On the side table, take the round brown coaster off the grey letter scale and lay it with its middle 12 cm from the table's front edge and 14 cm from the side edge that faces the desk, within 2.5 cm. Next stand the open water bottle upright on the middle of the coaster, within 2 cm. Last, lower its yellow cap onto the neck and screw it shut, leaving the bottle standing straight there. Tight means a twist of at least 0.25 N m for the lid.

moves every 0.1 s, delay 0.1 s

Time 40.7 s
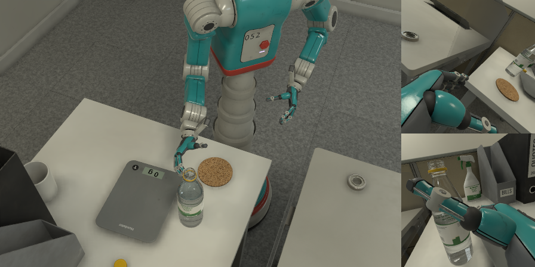C550 R498715401543537418414488450039t575504545i514553582m503553583r492553580l482555572e499711492 L558724461412525460455479587063t510508581i514431582m503430583r492430580l481431568e601697538

R496498495501512490500e518500489
Re508500494
R499499500500502499500
hold
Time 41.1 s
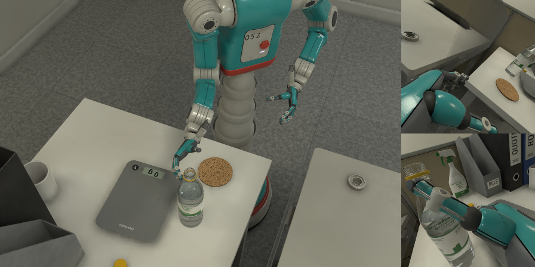C550 R497715398534534413407500463039t575504545i514553582m503553583r492553580l482555572e508711488 L558724461412525460455479587063t510508581i514431582m503430583r492430580l481431568e601697538

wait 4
R499500500
hold
hold
R499499501
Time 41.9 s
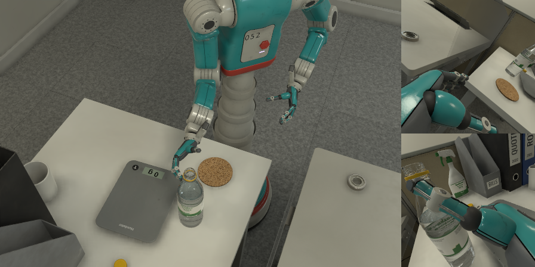C550 R497715398534534412407500464039t575504545i514553582m503553583r492553580l482555572e508711488 L558724461412525461455479587063t510508581i514431582m503430583r492430580l481431568e601697538

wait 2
Rt496495506i500505500m500502500
Rt483484517i500517497m500511498r500506500l501503499
Rt465477524i500528492m500523495r500518497l500511497
Rt449478519i500528489m500528491r500526493l499519492
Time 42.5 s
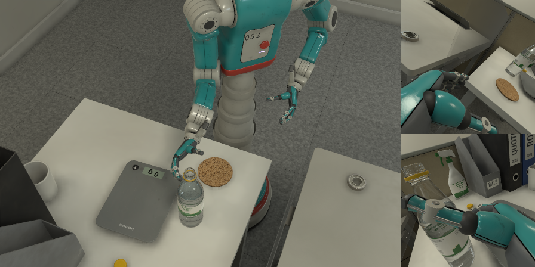C550 R497715398534534412407500464058t566494557i514564581m503560582r492557580l482556572e508711488 L558724461412525461455479587063t510508581i514431582m503430583r492430580l481431568e601697538

Rt454486508i500518490m500524489r500525490l498522486
Rr500516492l498517485
Rt486498498r500510494
Rt494499499
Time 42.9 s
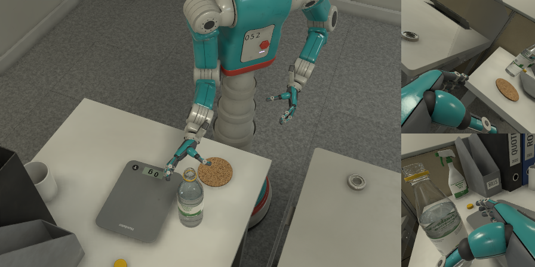C550 R497715398534534412407500464063t515476570i514587571m503587571r492585571l480580558e508711488 L558724461412525461455479587063t510508581i514431582m503430583r492430580l481431568e601697538

Rt499499499
R499500499t498502502i499495504m500495504r500495504l501497503
R499500489t498504504e494501488
R499499479t498504503i500495504m500495504r500494504e490501478
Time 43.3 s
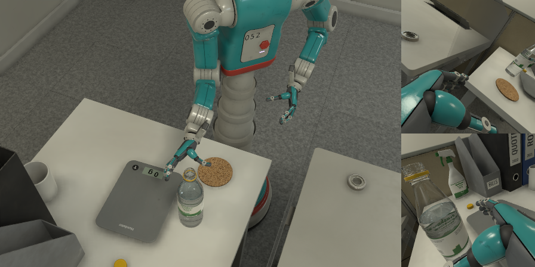C550 R497715397534534412407500464063t511476571i514585572m503586573r492586571l481579559e508711487 L558724461412525460455479587063t510508581i514431582m503430583r492430580l481431568e601697538

R499499474t499503502i500497502m500496502e489499474
R499499474t500502501e490498474
R499499478t500502501m500500501e491497477
R499499483t500502501i500497502m500499501e492497481
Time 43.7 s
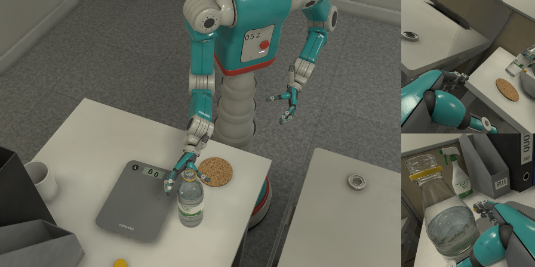C550 R497715387534534412407500464063t510480574i514581575m503581575r492581574l481577561e504711478 L558724461412525461455479587063t510508581i514431582m503430583r492430580l481431568e601697538

R500499491t500499500i500500501m500500501e495498489
Rt500502501i500499500m500499500
R500500500t501500500i500501499
hold
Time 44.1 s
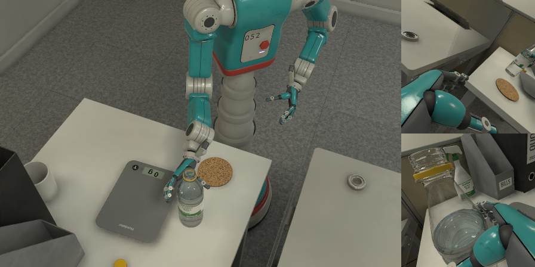C550 R497715383534534412407500464063t510481575i514580576m503581576r492581574l481578561e502710473 L558724461412525460455479587063t510508581i514431582m503430583r492430580l481431568e601697538

Rt500499500
Ri500496503m500496503r500495503l500495504
hold
Ri500495503m500496503r500495503l500496503
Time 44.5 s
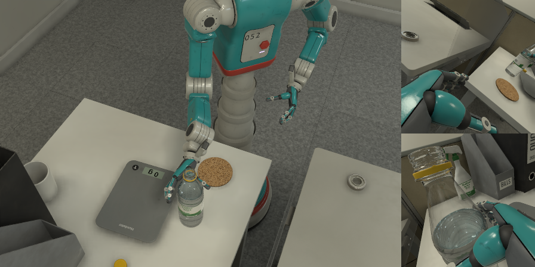C550 R497715383534534412407500464063t510481575i514579577m503579578r492579575l481575563e502710473 L558724461412525461455479587063t510508581i514431582m503430583r492430580l481431568e601697538

Ri500494504m500495503r500496503l500493505
Ri500495503m500495503r500496503l500494504
Ri500494503m500495503r500495503
Ri500493503m500495502r500494502l500497502
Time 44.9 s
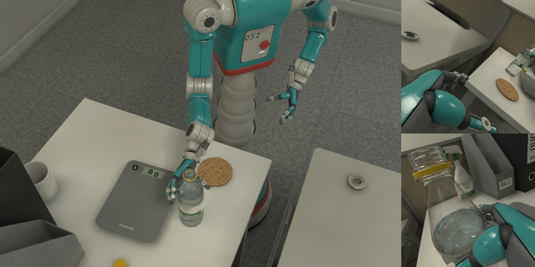C550 R497715383534534412407500464063t510481575i514572581m503573581r492574579l482566569e502710473 L558724461412525461455479587063t510508581i514431582m503430583r492430580l481431568e601697538

R499499501m500494501r500494501l500496502
Ri500496501m500494500r500495500
Ri500495500m500495500r500495500l500496501
Rm500495500r500495500l500496501
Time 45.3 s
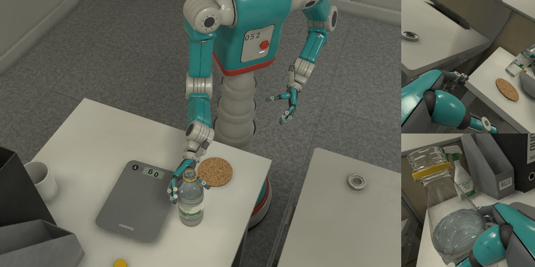C550 R496715383534534412407500464063t510481575i514566583m503566583r492566580l481562571e502710473 L558724461412525461455479587063t510508581i514431582m503430583r492430580l481431568e601697538

Ri500497500m500495500r500495500l500495501
Rt500500499i500496500m500495500r500495500l500493501
Rt500499499i500496500m500495500r500495500
Ri500496500m500495500r500495500l501500500
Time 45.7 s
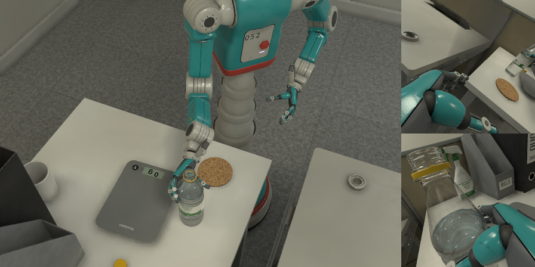C550 R496715383534534412407500464063t510480574i514560583m503560583r492560580l481556572e502710473 L558724461412525461455479587063t510508581i514431582m503430583r492430580l481431568e601697538

Ri500496500m500495500r500495500
Ri500496500m499500500r499500500l500501500
Ri500496500m500501500
Rt500504502i500499500m500498500r500499500
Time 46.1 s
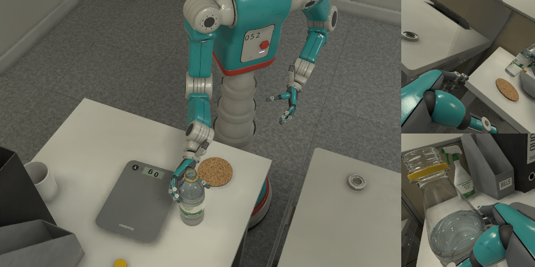C550 R496715383534534412407500464063t510479574i514557583m502558583r492558580l482557572e502710473 L558724461412525461455479587063t510508581i514431582m503430583r492430580l481431568e601697538

Rt500514506i500492499m500494499r500498500l500499500
Rt501524509i500486499m500491499r500496500
Rt501525507i500484497m500491498r500495500l500498500
R500493501t501521505i500481496m500487497r501493500
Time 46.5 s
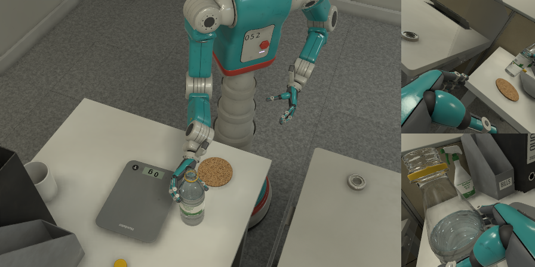C550 R496715383534534412407500464058t510488579i514556583m503556583r491557580l482555572e502710473 L558724461412525461455479587063t510508581i514431582m503430583r492430580l481431568e601697538

R501482502t499520503i499480496e490499498
R504475511l500498500e483499504
R510476526r500493499e481500515
R514482533e484500520
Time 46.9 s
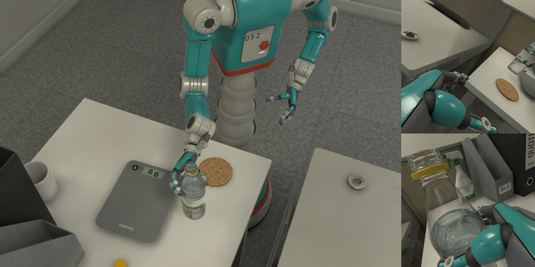C550 R498708386534534412407500464053t510492581i513555583m502555583r492555581l482554572e498710473 L558724461412525461455479587063t510508581i514431582m503430583r492430580l481431568e601697538

R514490530e488500517
R509495519t498517502i501481496r501493499l500499500e493500511
R504498509t498516502m501489498l500498500e497500504
Re499500500
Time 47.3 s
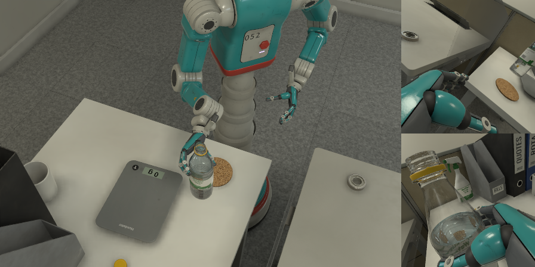C550 R502705396534534412407500464052t510492581i513554583m502554583r491555580l482553572e493710481 L558724461412525461455479587063t510508581i514431582m503430583r492430580l481431568e601697538

hold
hold
R502498506499496500500
R505498511499492499500
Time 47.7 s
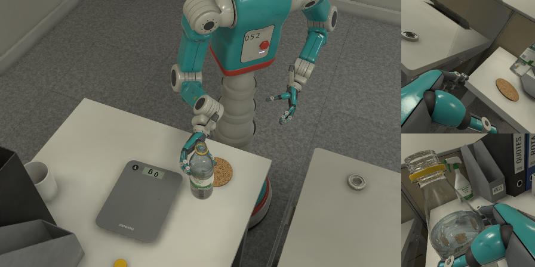C550 R502705396534534412407500463052t510492581i514554583m502554583r492555580l482552572e492710481 L558724461412525461455479587063t510508581i514431582m503430583r492430580l481431568e601697538

R507496516498488499500
R508496519497485499500
R510496522497482499500
R511495522497482499500
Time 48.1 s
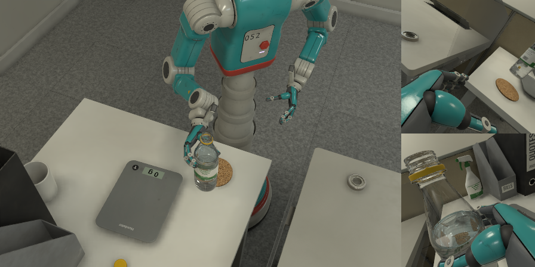C550 R506704403551531419415499447052t509492581i514554583m502554583r492555580l482553572e486708487 L558724461412525461455479587063t510508581i514431582m503430583r492430580l481431568e601697538

R510495522497482499500e473484515
R510496522497482499500e473482513
R511496523497481499500
R511498521497483499500
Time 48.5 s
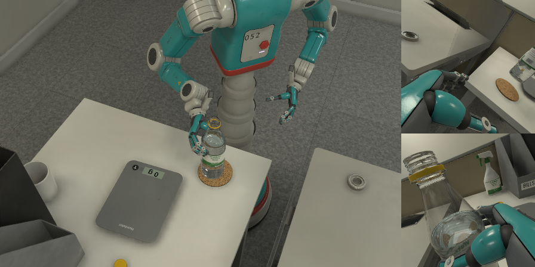C550 R511702412570527434432498426052t509492581i514554583m502554583r492555580l482553572e476702495 L558724461412525461455479587063t510508581i514431582m503430583r492430580l481431568e601697538

R507508515498488500500
R504519509499493500500t500517502m501489498r500494500l499498500
R502522505499496500500
R501520503
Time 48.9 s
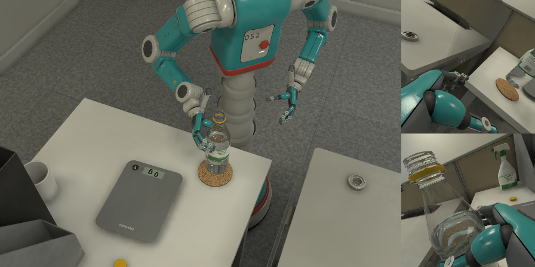C550 R514707418580525446445496417052t510492581i514554583m502554583r491555580l481552572e472698499 L558724461412525461455479587063t510508581i514431582m503430583r492430580l481431568e601697538

R500515501
R500510501
hold
R500501501
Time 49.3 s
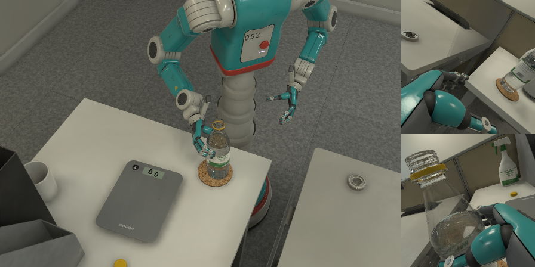C550 R514713418581525446445496416052t510492581i514554583m502554583r491555581l481552572e476700501 L558724461412525461455479587063t510508581i514431582m503430583r492430580l481431568e601697538

hold
Ri499482497m501490498l501498500
R499499501
R499500501t498509502i500491499m500495499r500497500l500499500
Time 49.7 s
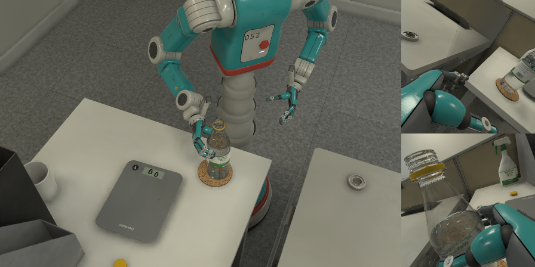C550 R514713418581525446445495416052t511492581i513554583m503554583r491555581l482552572e476701501 L558724461412525461455479587063t510508581i514431582m503430583r492430580l481431568e601697538

Rt500499500i501500500m499500500r500499500l499500500
Rt500498500i501502500m500502500r500502500l499502500
Rt500497499i500503500m500504500r500504500l500503500
Rt499496498i500511500m500515499r500515499l498514497
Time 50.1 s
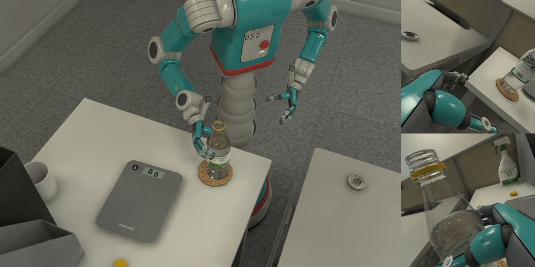C550 R514714418581525446445495416060t511487579i514557583m502557584r491557581l481554572e476701501 L558724461412525461455479587063t510508581i514431582m503430583r492430580l481431568e601697538

R500499501t499490493i500527490m500528490r500525492l499523489
Rt499488490i500523490m500521492r500519493l499520489
Rt498495495i500511493m500510494l501511492
Rt500503501i500504497r500503498
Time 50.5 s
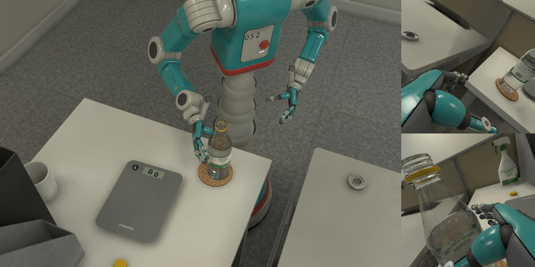C550 R514713418581525446445496416063t510476572i514580577m502582576r491580575l480575563e476701501 L558724461412525461455479587063t510508581i514431582m503430583r492430580l481431568e601697538

Ri500502498l501502498
R496499506
R489497515i500502498
R483495523
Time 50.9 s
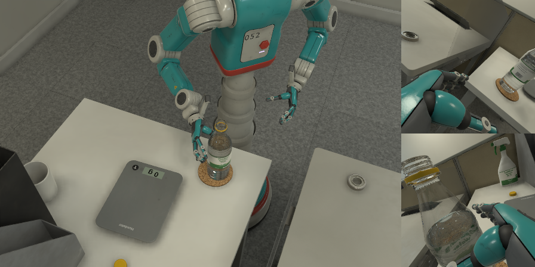C550 R513713420581525446445496416063t510481575i514580577m502581576r491581574l481578560e476700501 L558724461412525461455479587063t510508581i514431582m503430583r492430580l481431568e601697538

R480494527i500502498
R475495518
R469496499
R466494480502503501500
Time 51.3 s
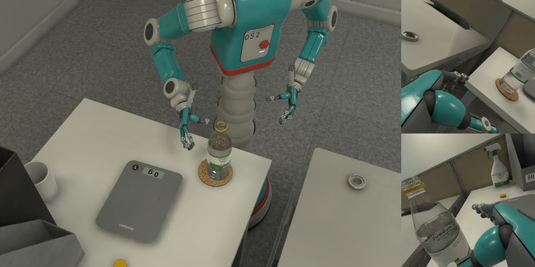C550 R503711427581525446445496416063t510481575i514580577m502581576r491581574l481578560e473693511 L558724461412525460455479587063t510508581i514431582m503430583r492430580l481431568e601697538

R468489466504508502500
R471484459506511503500
R473481457507513504500e475487459
R475480458507514504500i500502498e478483457
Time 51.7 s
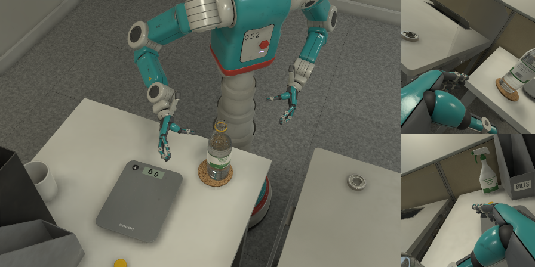C550 R490707413573531440437499423063t510481575i514580577m502581576r491581574l481578560e463689500 L558724461412525461455479587063t510508581i514431582m503430583r492430580l481431568e601697538

R475479458507515504500i500502498
R475480458507515505500
R475480459507514505500
R475480459507514504500
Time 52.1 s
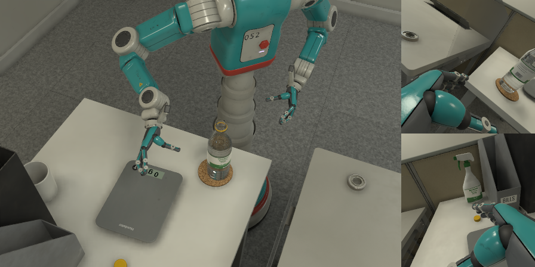C550 R479699394557542430422502438063t510481575i514580577m502581576r491581574l481578560e455681482 L558724461412525461455479587063t510508581i514431582m503430583r492430580l481431568e601697538

R476480458508514504500e498462453
R478482461507513504500e503450452
R480483468506511504500e510436457
R480483474504510504500e518439462
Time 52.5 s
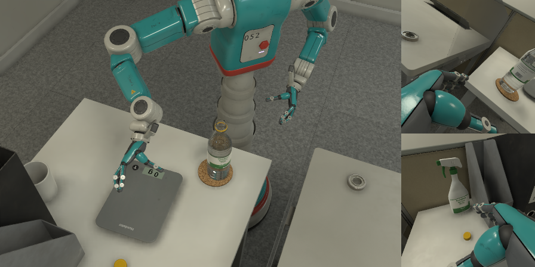C550 R469692377541553426412503454063t510481575i514580577m502581576r491581574l481578560e454666463 L558724461412525460455479587063t510508581i514431582m503430583r492430580l481431568e601697538

R481484474505510504500e527454464
R481484467506511504500
R481483464507512504500
R486484470505510503500i500501498
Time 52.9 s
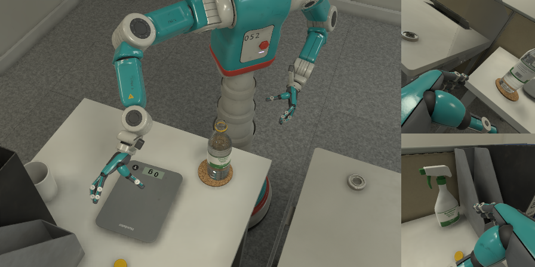C550 R460686364526561425405502468063t510481575i514581577m502581576r491581574l481578560e465646447 L558724461412525460455479587063t510508581i514431582m503430583r492430580l481431568e601697538

R492487480502506502500i500501498
R496493492
hold
hold
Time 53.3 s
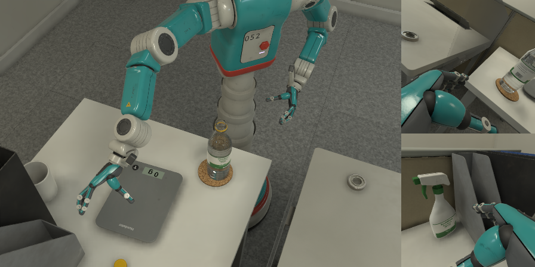C550 R456683356519564426403500475063t510481575i513580577m502581576r491581574l481578560e477647437 L558724461412525460455479587063t510508581i514431582m503430583r492430580l481431568e601697538

R501498502
Ri501502498
Ri501502498
Ri500502498
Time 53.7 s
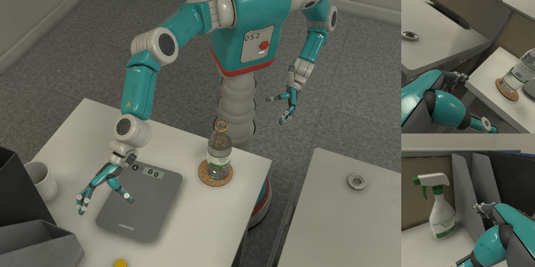C550 R456683356519564426403500475063t510481575i514580577m502581576r491581574l481578560e477647437 L558724461412525461455479587063t510508581i514431582m503430583r492430580l481431568e601697538

hold
R501499504
R502498504
R502498504
hold
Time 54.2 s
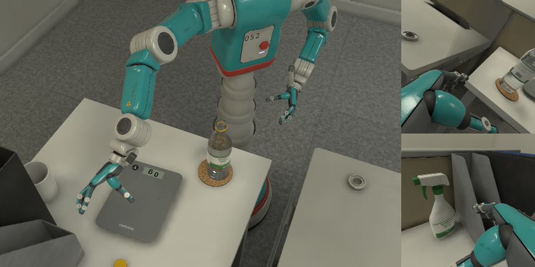C550 R457682356519564426403500476063t510481575i513580577m502581576r491581574l481578560e477646437 L558724461412525461455479587063t510508581i514431582m503430583r492430580l481431568e601697538

Ri501502498
Ri501502498
Ri500503497
Rt500501501i500501499m500499501
Rt501503503i501498501m501497502r500492503l500499501
Rt500506504i502493503m501494504r500466501l501481510
Rt500509505i502492504m501491505r501449483l504457504
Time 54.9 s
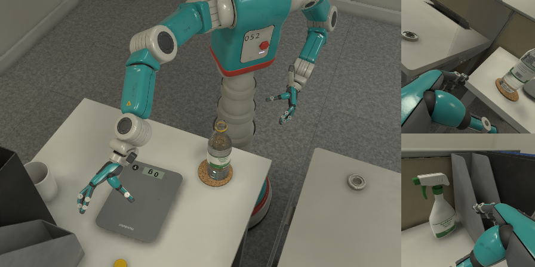C550 R457682356519564426403500476063t510482576i514578578m503580577r491580574l481578560e477646438 L558724461412525461455479587063t510508581i514431582m503430583r492430580l481431568e601697538

Rt501508504i501494503m501491505r502458470l505451484
Rt500506502m501494503r502480471l503468470
Rr500495483l502489478
Rt499501500r500499494
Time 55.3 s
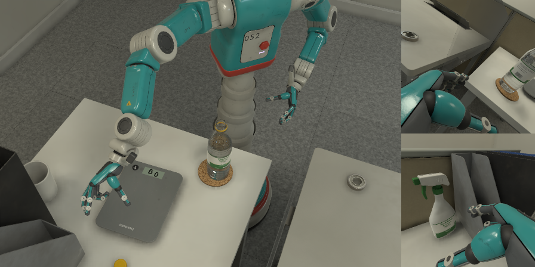C550 R457682356519564426403500476063t511491581i516570582m504571582r493528550l486526550e477646438 L558724461412525461455479587063t510508581i514431582m503430583r492430580l481431568e601697538

Rl501500498
R501501502 L500501502
R501506502l500500499e500508499 L500506502e499506499
R501511502l500500499e498514500 L500512501e499513499
